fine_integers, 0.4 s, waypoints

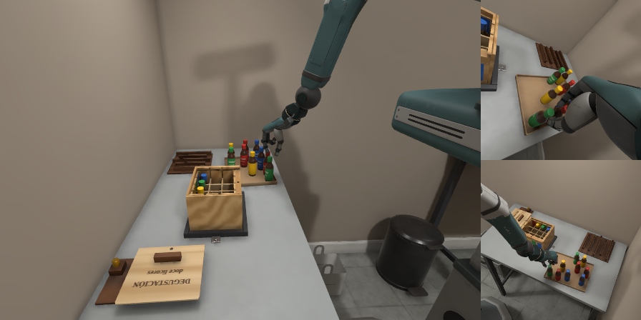R 452 380 930, 0 0 -100, 74 68 0, 15, tips 15 26 125, 15 68 125, 7 44 74. Base. Camera -320 537 1254, 91 -5 -42, -6 -100 -1
45163,38000,92961,-12652,-28744,-1,1483,1517,2575,12464,1515,6763,12519,666,4353,7370,0,0,0

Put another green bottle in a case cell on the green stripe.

45167,38492,90989,-12524,-28790,-4,657,1517,3175,12464,1515,6363,12519,660,4354,7303,0,0,0
